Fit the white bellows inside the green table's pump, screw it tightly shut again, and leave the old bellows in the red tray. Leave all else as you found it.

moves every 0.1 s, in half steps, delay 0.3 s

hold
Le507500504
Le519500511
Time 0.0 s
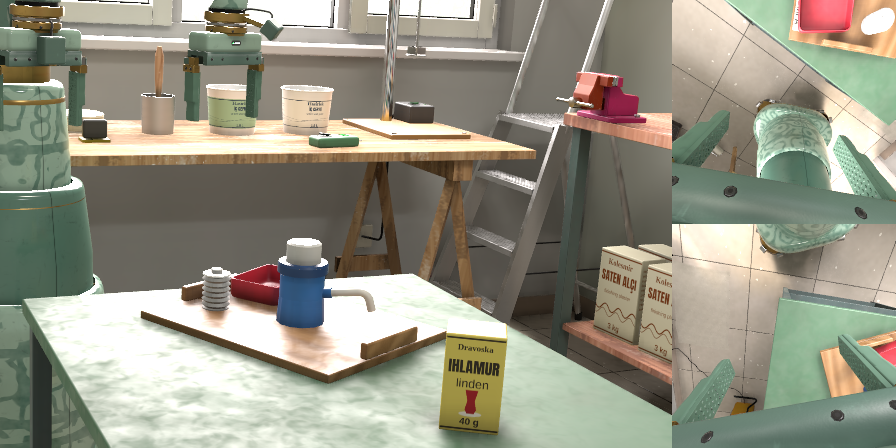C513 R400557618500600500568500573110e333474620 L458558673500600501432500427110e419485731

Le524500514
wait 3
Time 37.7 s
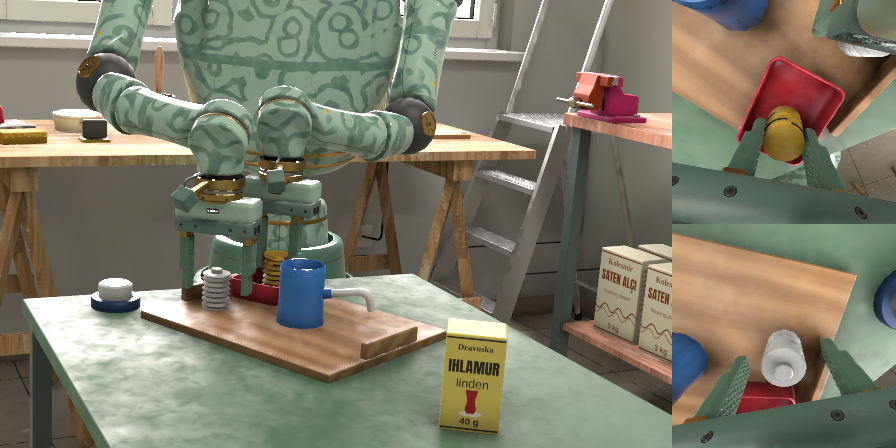C513 R463610616500600501403500525061e414546667 L484607637500600500404500527038e531558691

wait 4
L500504500502498501528
hold
L500500500
R499500502
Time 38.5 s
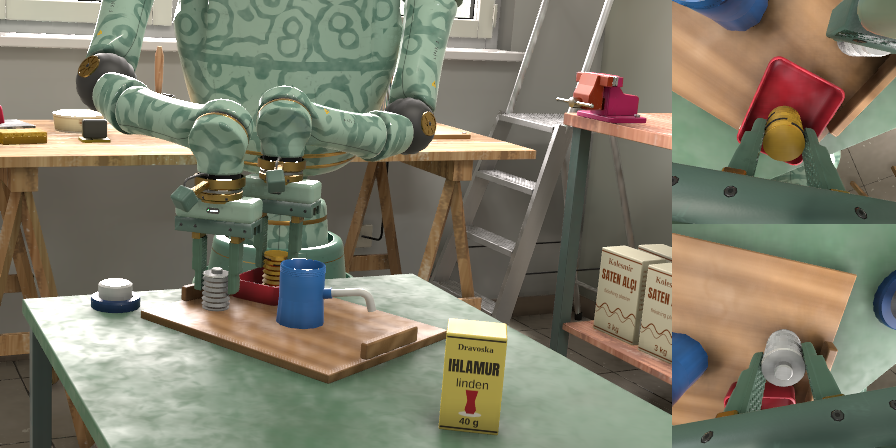C513 R463610616500600501403500525038e414545667 L484607637500600500404500526040e531558691

R501492503 L502490501
R501478503 L502478501499502502500e504500498
R504458500500502493500 L504462498498504508500e513500498
R509440501502506480500 L510448492498506520500
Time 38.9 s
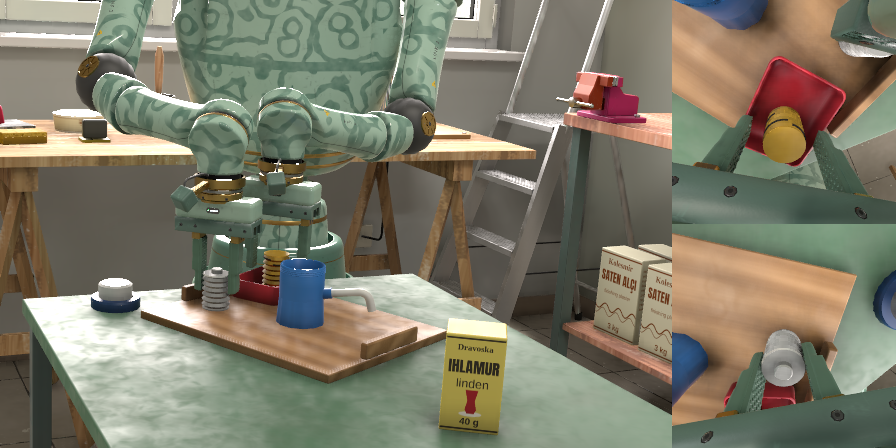C513 R463610616500600501403500525038e413546667 L484607637500600501403500526066e531558691

R516434500504512465500 L513448487497512533509
R525436501508518451500 L520458482495518548500
R528438503510522443500 L525464478492520558500
R530436501512522440500 L526462476489518558500
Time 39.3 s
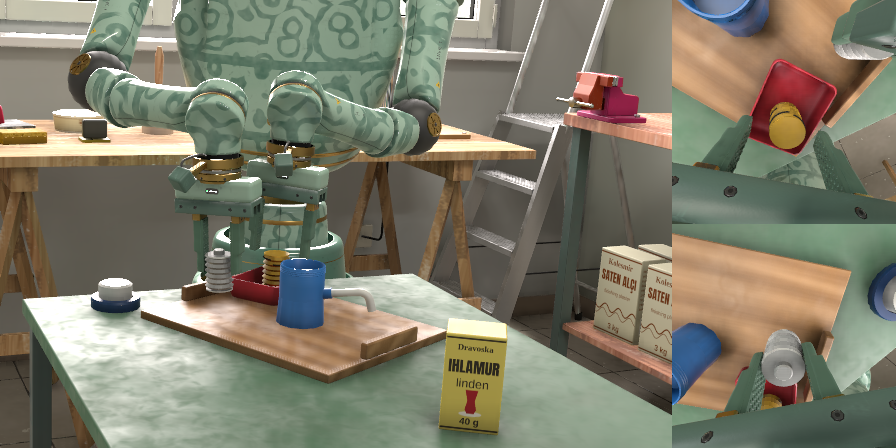C513 R465600616511599501405510528038e407545667 L485598636489599499405490530067e536559692

R530436501515520439500 L526460476484518558500
R527434502518518438500e489520526 L527460474482516559500e530508527
R530436501520516438500e501522526 L530460473482514559500e519508523
R535444500522514439500e514522524 L530458476482514559500e512504514
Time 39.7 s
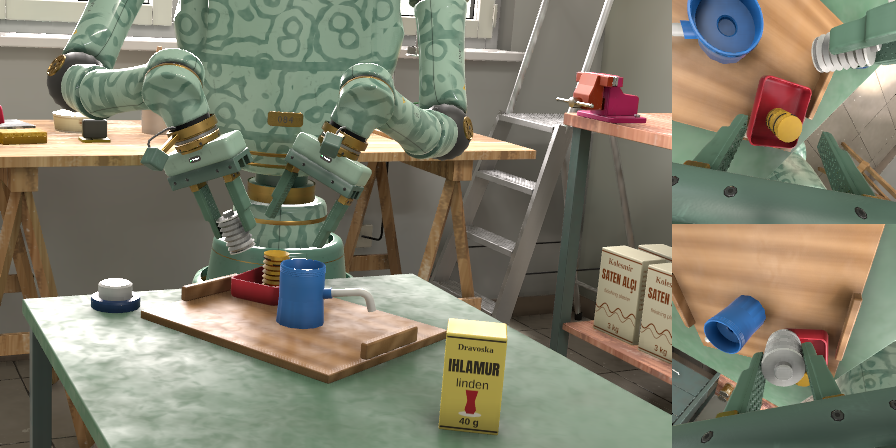C513 R471586616551586504422544545038e400547672 L490589631449586496422456545075e550560697

R544456500523514442500 L532456477479512560500e506500506
R553470501526512441500 L533456475477510558500e501498498
R556478500526508441500 L532456477475508557500e495496488
R556482500524506444500 L532456477476506556500
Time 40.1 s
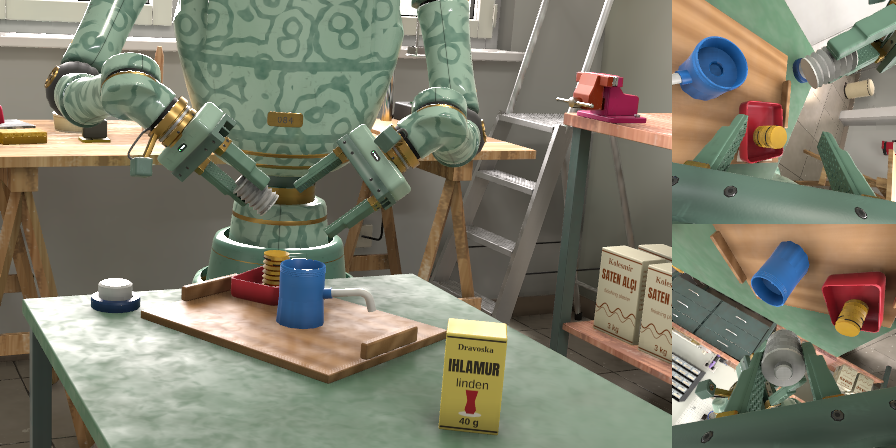C513 R479572617587548508459564564038e402552678 L498579624413548492458434562075e553561700

R548488501520504454500 L527462481480502546500
R532492500514502469500 L520474489486500531500
R518494501507502483500 L510486494492500518500
L504494498
